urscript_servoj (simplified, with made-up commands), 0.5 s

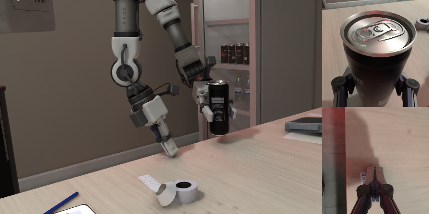R joints 99 -13 102 3 29 -41, 548 -164 18, 43 4 -90, 71 -63 31, 0. L joints 85 -14 60 117 -53 23, 668 -73 84, 38 -84 -38, -91 -41 0, 50. Torso joints 773. Camera 706 -996 311, -20 96 -21, 98 19 -6
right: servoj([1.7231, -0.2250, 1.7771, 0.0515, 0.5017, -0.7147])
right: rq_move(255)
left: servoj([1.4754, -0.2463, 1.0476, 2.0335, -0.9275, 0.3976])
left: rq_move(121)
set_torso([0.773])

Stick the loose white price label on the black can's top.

right: servoj([1.6926, -0.2336, 1.7602, 0.0296, 0.4929, -0.6802])
left: servoj([1.4822, -0.2469, 1.0529, 2.0326, -0.9283, 0.4011])
left: rq_move(143)
set_torso([0.772])
